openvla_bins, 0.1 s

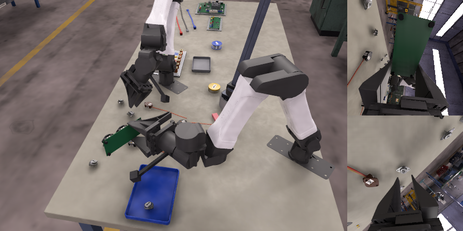R -143 -40 987, -58 69 43, -47 14 -87, 31. L -117 47 770, -71 -45 54, -2 -75 -66, 59. Camera 676, -1 -74 -67

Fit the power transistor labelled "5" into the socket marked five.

128 129 129 128 128 128 106 128 128 128 128 128 128 167
